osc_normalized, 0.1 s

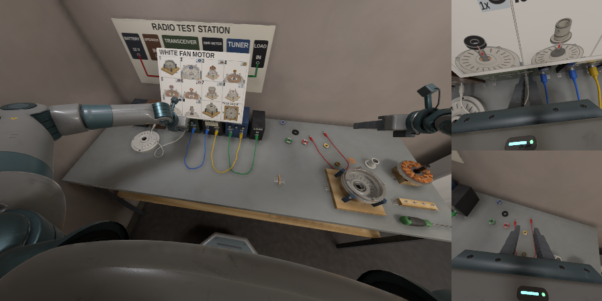R 643 -470 231, 65 12 -75, 18 -98 0, 37. L 678 330 52, 52 0 -85, 1 -100 0, 11. Base. Camera 123 10 663, 58 9 -81, 15 -99 0

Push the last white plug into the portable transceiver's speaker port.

[0.000, 0.000, 0.000, 0.000, 0.000, 0.000, 0.42, -0.017, 0.003, -0.001, 0.000, 0.000, 0.000, 1.00, 0.000, 0.000, 0.000]
